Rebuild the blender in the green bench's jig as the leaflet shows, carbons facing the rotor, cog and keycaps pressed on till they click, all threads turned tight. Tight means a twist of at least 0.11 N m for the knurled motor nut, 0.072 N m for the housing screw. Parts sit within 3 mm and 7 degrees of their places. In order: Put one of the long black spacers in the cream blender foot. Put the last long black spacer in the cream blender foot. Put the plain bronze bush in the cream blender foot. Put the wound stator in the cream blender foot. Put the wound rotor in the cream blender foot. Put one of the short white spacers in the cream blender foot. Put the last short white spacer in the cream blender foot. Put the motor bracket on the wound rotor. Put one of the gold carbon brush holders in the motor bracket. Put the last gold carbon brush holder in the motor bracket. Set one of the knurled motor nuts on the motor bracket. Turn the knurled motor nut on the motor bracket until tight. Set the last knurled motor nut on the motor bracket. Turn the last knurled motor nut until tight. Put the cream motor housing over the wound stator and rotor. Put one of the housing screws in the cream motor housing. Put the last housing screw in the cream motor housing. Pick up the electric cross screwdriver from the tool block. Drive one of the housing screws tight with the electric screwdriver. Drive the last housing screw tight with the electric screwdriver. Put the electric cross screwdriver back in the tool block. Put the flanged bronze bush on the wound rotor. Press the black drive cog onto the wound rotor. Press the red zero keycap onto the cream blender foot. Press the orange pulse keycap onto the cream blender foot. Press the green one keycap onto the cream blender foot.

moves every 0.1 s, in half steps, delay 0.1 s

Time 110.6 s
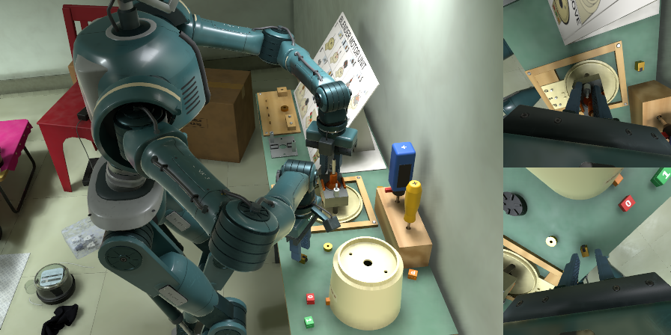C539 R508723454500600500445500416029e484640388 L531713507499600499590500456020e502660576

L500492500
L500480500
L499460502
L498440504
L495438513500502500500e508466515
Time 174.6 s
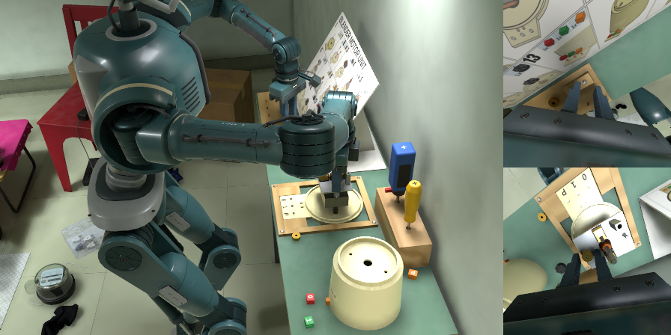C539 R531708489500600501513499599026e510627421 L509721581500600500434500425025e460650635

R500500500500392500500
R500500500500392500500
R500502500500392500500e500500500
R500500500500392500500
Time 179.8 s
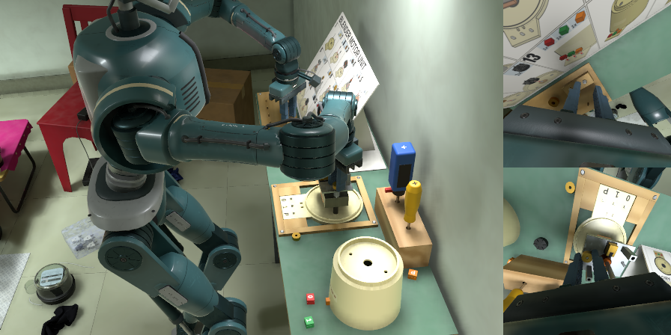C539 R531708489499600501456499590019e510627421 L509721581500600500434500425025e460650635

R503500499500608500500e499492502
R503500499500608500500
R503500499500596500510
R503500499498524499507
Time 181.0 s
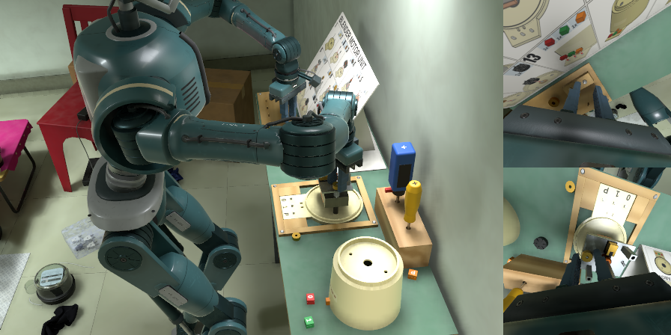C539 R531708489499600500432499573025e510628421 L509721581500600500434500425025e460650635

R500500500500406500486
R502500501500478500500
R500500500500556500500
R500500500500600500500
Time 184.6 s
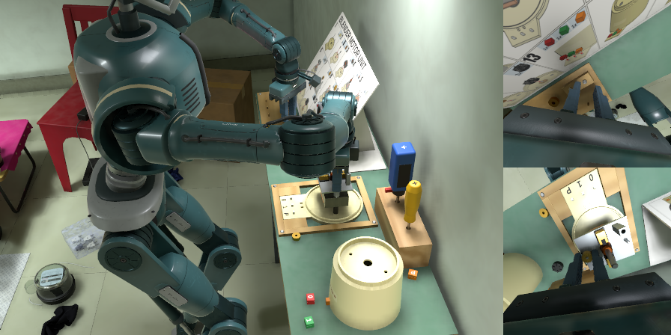C539 R531708489499600500532500595019e510627421 L509721581500600500434500425025e460650635

R503498499501524498507
R500500500500442500500
R498502499500400500500
R500500500500392500500e500500500
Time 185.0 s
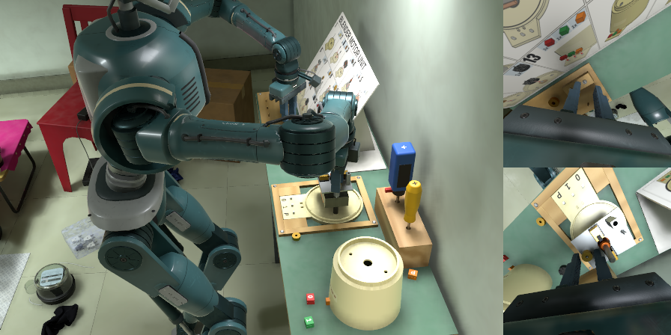C539 R531708489499600501523500597026e510627421 L509721581500600500434500425025e460650635

R498500499500392500500
R500500500498390499500
R500502500498390499500
R500500500500392500500
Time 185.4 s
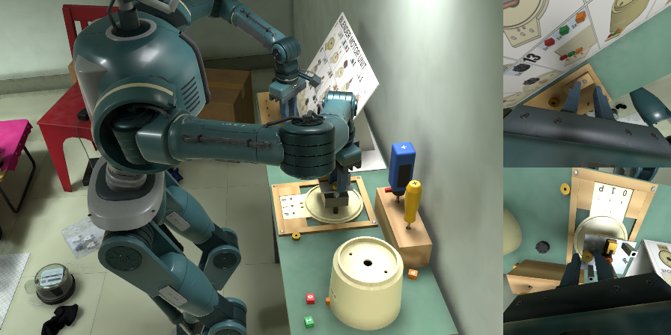C539 R531708489500600500447500585026e510627421 L509721581500600500434500425025e460650635

R500500500500392500500e500502500
R500500500500406500486
R500500500500476500500
R500498500500556500500
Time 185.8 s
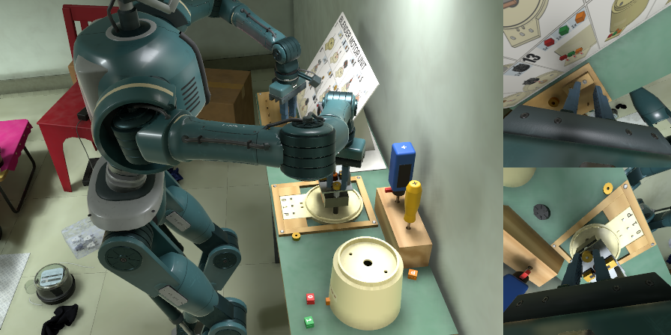C539 R531708489500600500405499533019e510628421 L509721581500600500434500425025e460650635

R500500500500600500500e501494503
R500500500500610500500
R500500500500608500491
R501498498500608500500
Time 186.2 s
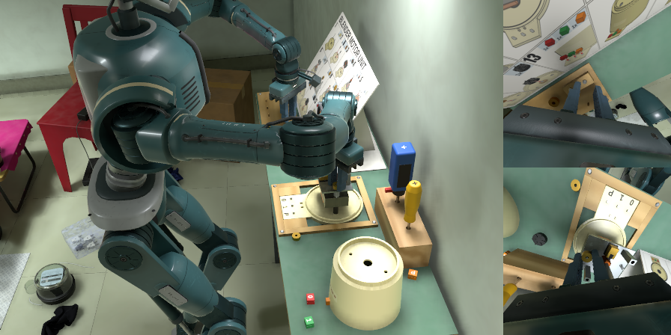C539 R531708489500600500448499585019e510627421 L509721581500600500434500425025e460650635

R501498498500610500500e499492502
R501498498500610500500
R501498498500610500500
R501498498501594498510
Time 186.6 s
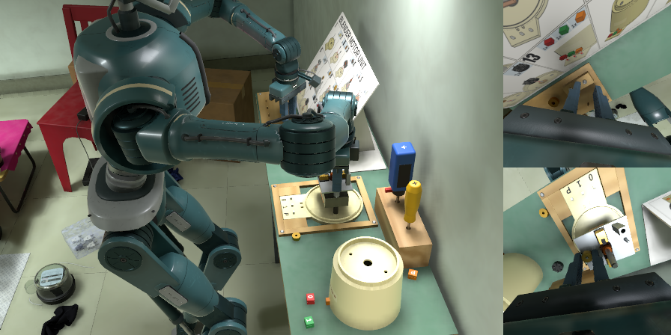C539 R531708489499600500523500597018e510627422 L509721581500600500434500425025e460650635

R501498498501522498507
R500500500500444500500
R499502502499400502500e501498503
R499502502500392500500
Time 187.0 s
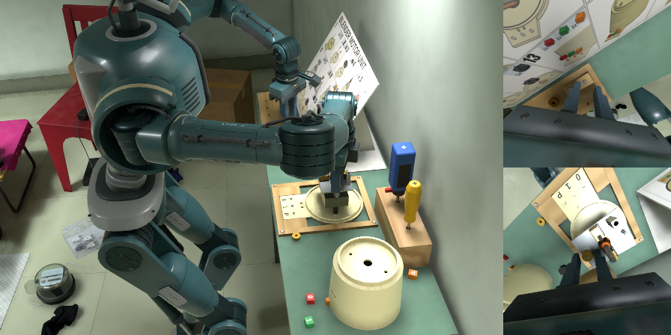C539 R531708489500600501523499597025e510627421 L509721581500600500434500425025e460650635

R500500500500390500500
R500500500500390500500
R500500500500392500500
R500500500500392500500e500500500
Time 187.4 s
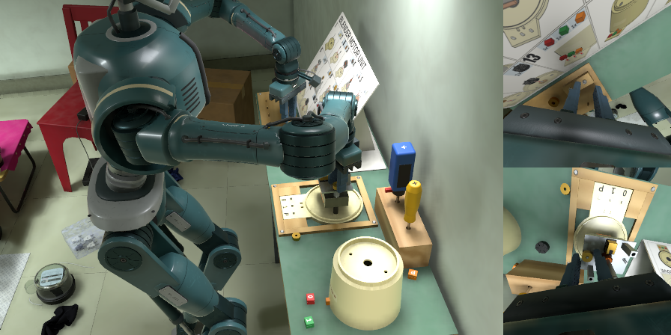C539 R531708489499600501447499585025e510627421 L509721581500600500434500425025e460650635

R500500500498390499500
R500498500498406499486
R500500500500478500500
R500500500502556501500
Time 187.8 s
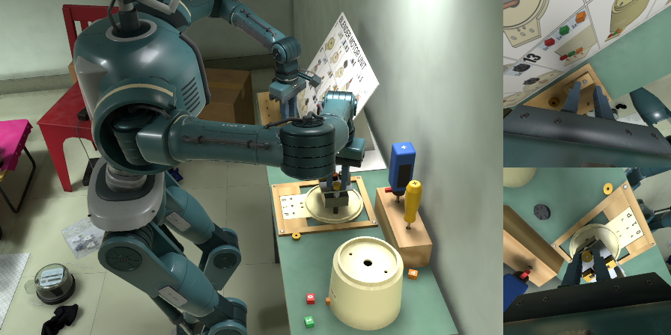C539 R531708489500600500405500533019e510628421 L509721581500600500434500425025e460650635

R500500500502600501500e500496500
R500500500500610500500
R500500500500610500491
R501500498500608500500
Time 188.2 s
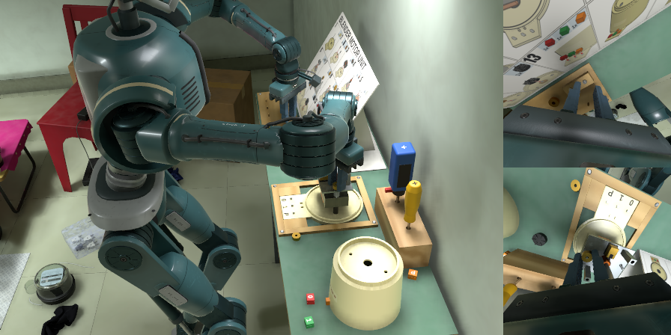C539 R531708489499600501448499585019e510627421 L509721581500600500434500425025e460650635

R501500498500608500500e499490502
R501500498500608500500
R503500499500608500500
R501500498500596500510
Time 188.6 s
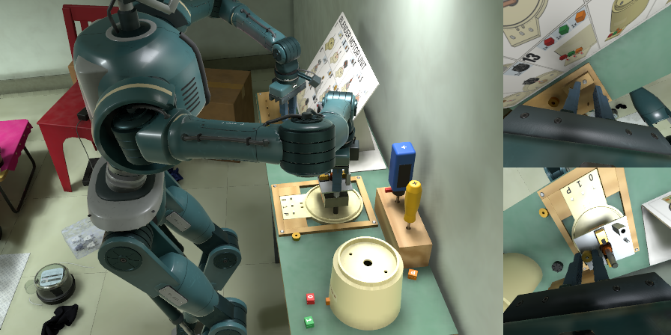C539 R531708489500600501523499597019e510626421 L509721581500600500434500425025e460650635

R501500498500522500507
R500500500500442500500
R499500502500400500500
R500500500500392500500e501498503
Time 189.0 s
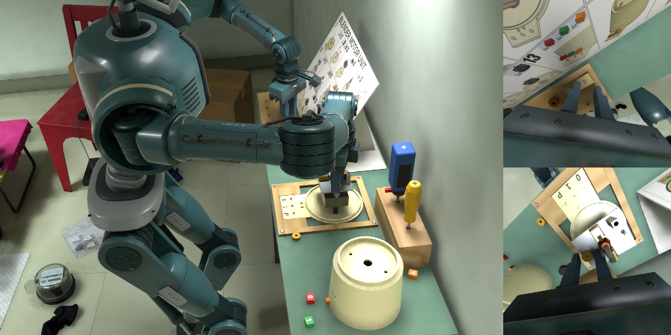C539 R531708489500600501523499597026e510627421 L509721581500600500434500425025e460650635

R500500500498392499500
R500500500498392499500
R500500500500392500500
R501500498500392500500
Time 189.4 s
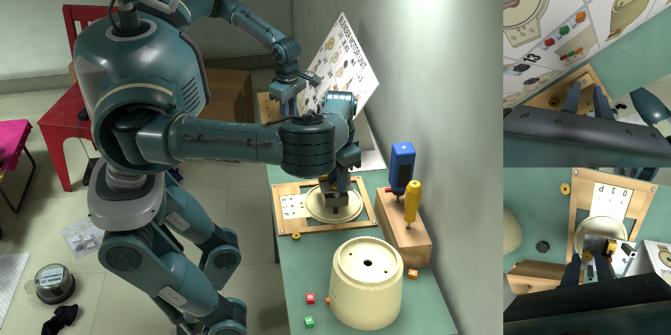C539 R531708489500600500447500585026e510627421 L509721581500600500434500425025e460650635

R500500500500390500500
R499500502500406500486e500498500
R500500500500480500500
R500500500500558500500
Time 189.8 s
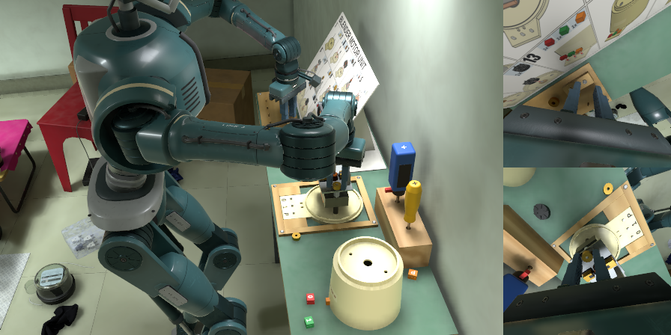C539 R531708489500600501405499533020e510628421 L509721581500600500434500425025e460650635

R500500500500600500500
R500500500500610500500
R500500500500608500500e501494503
R500500500500608500490
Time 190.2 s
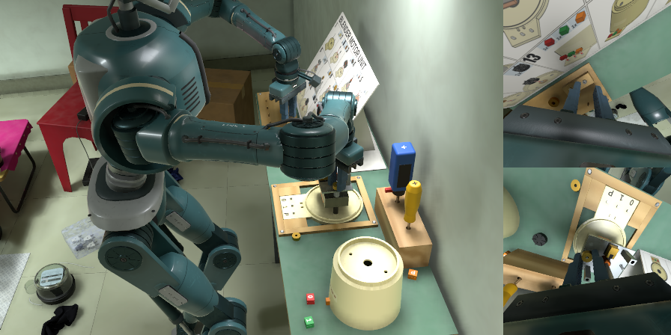C539 R531708489500600500456499590019e510627421 L509721581500600500434500425025e460650635

R503500499500608500500
R503500499500606500500
R501500498500580500500e499492502
R500500500500488500500
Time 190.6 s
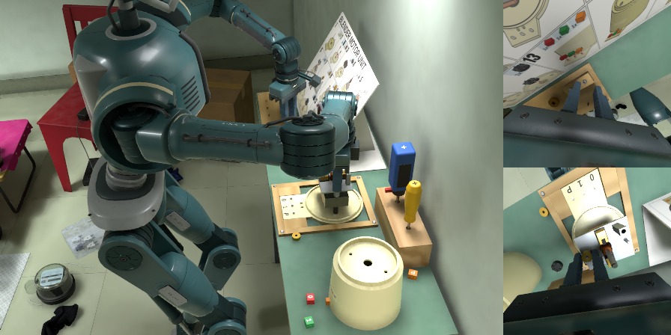C539 R531708489499600501520500598019e510627421 L509721581500600500434500425025e460650635

hold
hold
hold
hold
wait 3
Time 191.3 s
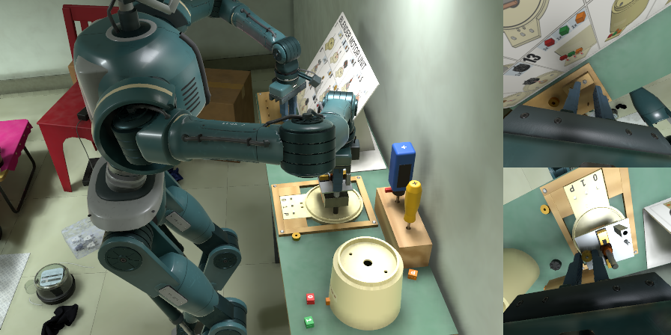C539 R531708489499600500507500600018e510627422 L509721581500600500434500425025e460650635

R500500500500506500500
R500500500500516500500
R500500500500522500500
R500500500500522500500
R500500500500516500500
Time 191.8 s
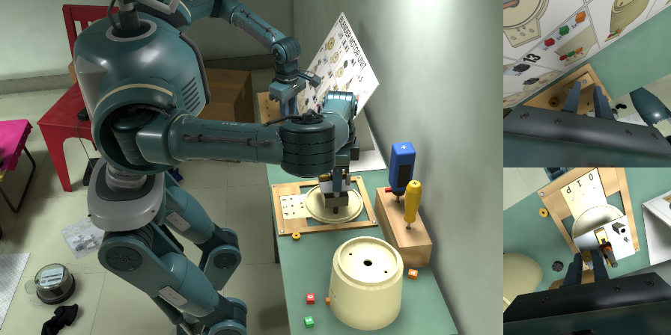C539 R531708489499600500515500599019e510627422 L509721581500600500434500425025e460650635

R500500500500512500500
R500500500500510500500
R500500500500508500500
R500500500500508500500
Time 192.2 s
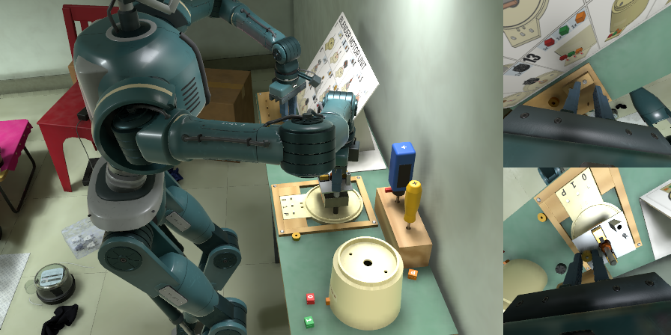C539 R531708489499600500524500597019e510627422 L509721581500600500434500425025e460650635

R500500500500508500500
R500500500500508500500
R500500500500508500500
R500500500500508500500
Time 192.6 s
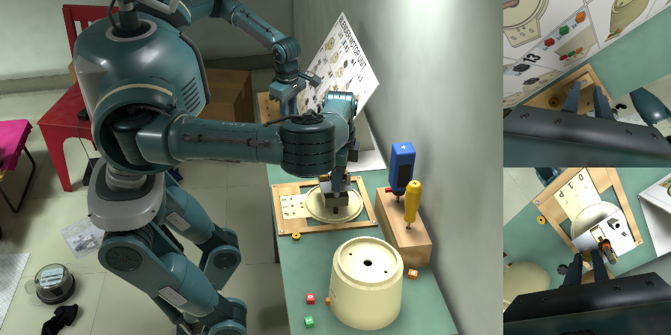C539 R531708489499600500528500596019e510627421 L509721581500600500434500425025e460650635

R500500500500508500500
R500500500500508500500
R500500500500510500500
R500500500500514500500
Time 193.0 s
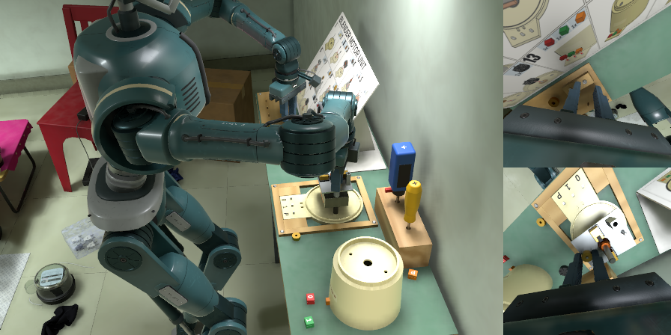C539 R531708489499600500533500594019e510627421 L509721581500600500434500425025e460650635

R500500500500518500500
R500500500500520500500
R500500500500522500500
R500500500500522500500
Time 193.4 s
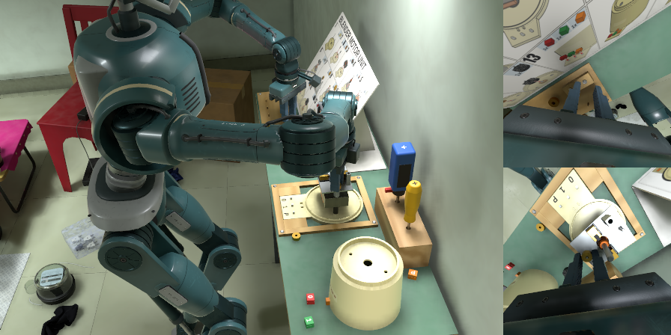C539 R531708489499600500544500590019e510627421 L509721581500600500434500425025e460650635

R500500500500522500500
R500500500500520500500
R500500500500520500500
R500500500500522500500
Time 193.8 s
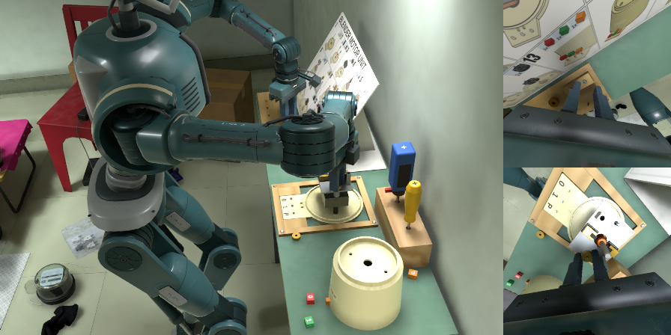C539 R531708489499600500557500582019e510627421 L509721581500600500434500425025e460650635

R500500500500522500500
R500500500500518500500
R500500500500512500500
R500500500500508500500
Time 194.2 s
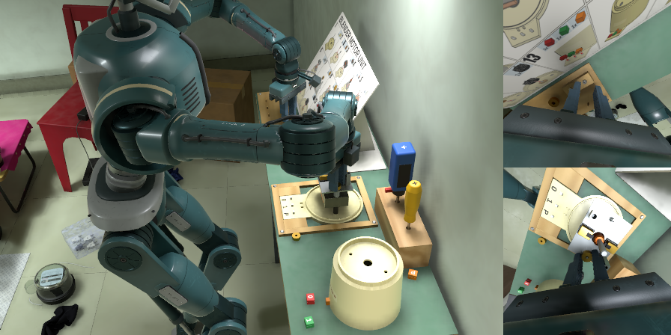C539 R531708489499600500568500573019e510627422 L509721581500600500434500425025e460650635

R500500500500508500500
R500500500500508500500
R500500500500508500500
hold
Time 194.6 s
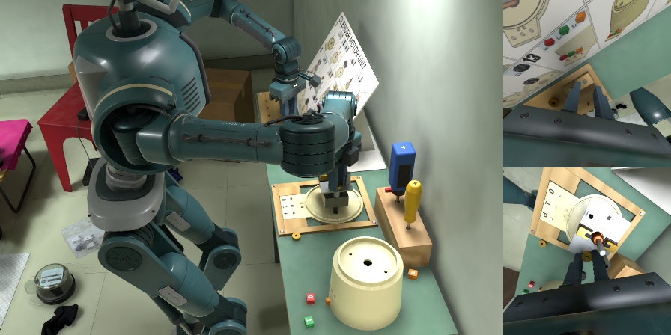C539 R531708489499600500572500570019e510627422 L509721581500600500434500425025e460650635

hold
R500500500500502500510
R500500500500502500507
hold
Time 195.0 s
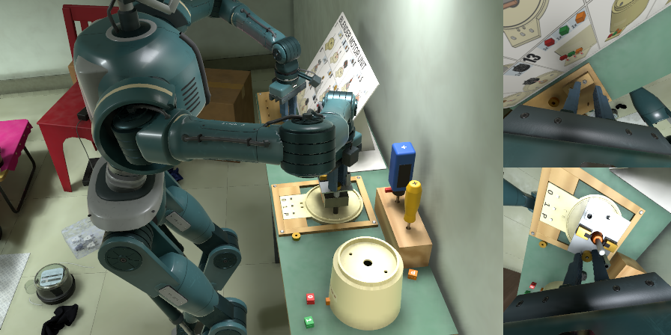C539 R531708489499600500573500568021e510627422 L509721581500600500434500425025e460650635

hold
R502500501500494500500
R500500500500460500500
R500500500500422500500
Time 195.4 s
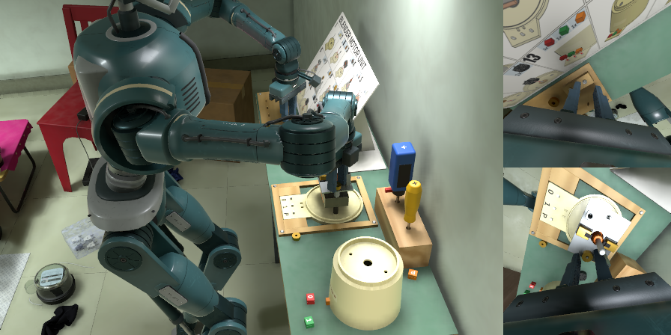C539 R531708489499600500570500571025e510627422 L509721581500600500434500425025e460650635

R499500502500400500500
R500500500500398500500e500498500
R500500500500430500500
hold
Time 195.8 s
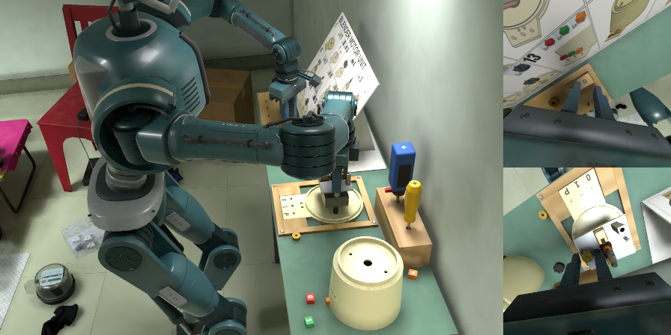C539 R531708489499600500507500600026e510627421 L509721581500600500434500425025e460650635

hold
hold
R500500500500500500474
hold
hold
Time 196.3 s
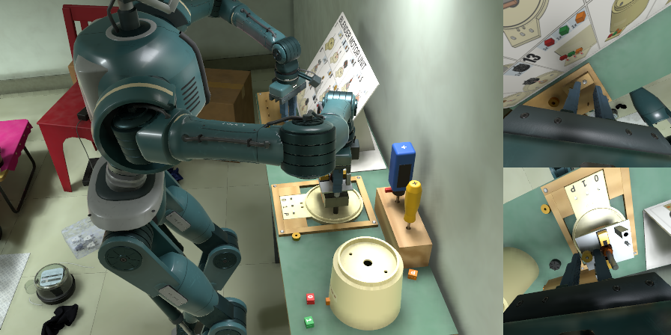C539 R531708489499600500505500600021e510627421 L509721581500600500434500425025e460650635

hold
R501500498500504500500
R501500498500512500500
R500500500500520500500
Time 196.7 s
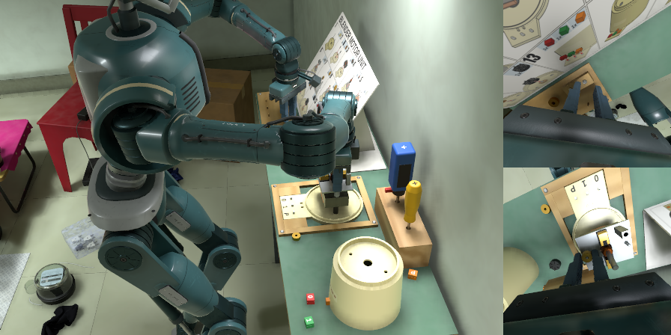C539 R531708489499600500506500600019e510627421 L509721581500600500434500425025e460650635

R500500500500522500500
R500500500500520500500
R500500500500496500500
hold
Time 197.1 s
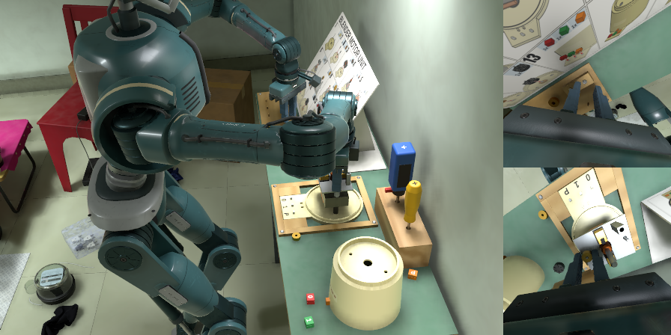C539 R531708489499600500519500598019e510627421 L509721581500600500434500425025e460650635

hold
hold
hold
R500500500500500500510
R500500500500500500508
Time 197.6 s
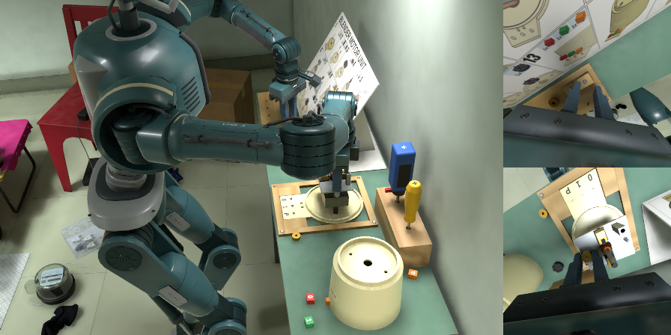C539 R531708489499600500514500599018e510627421 L509721581500600500434500425025e460650635

hold
hold
R500498500500498500500
R498488499500496500500
R493476496501492503500
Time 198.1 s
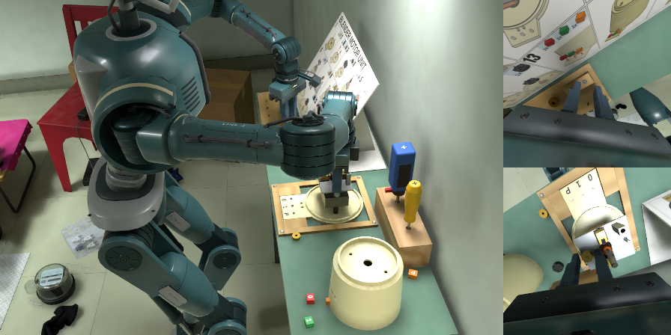C539 R531708489499600500514500599026e510627421 L509721581500600500434500425025e460650635

R486470493502480505500
R479474489500466509509
R472488481498454512500
R465502477497444514500
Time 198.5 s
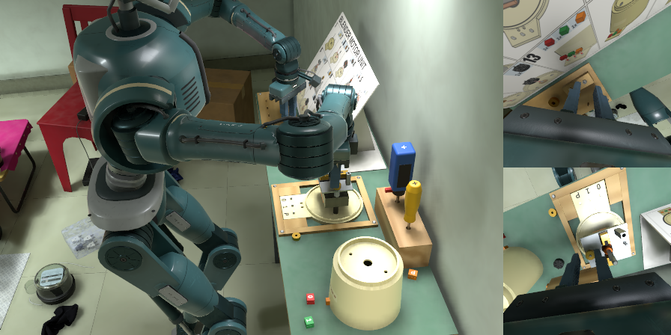C539 R528703488496600500500500600031e509625419 L509721581500600500434500425025e460650635

R461512475496438516500
R460516472493436517500
R461518470492436516500
R461520470490436515500e503500506
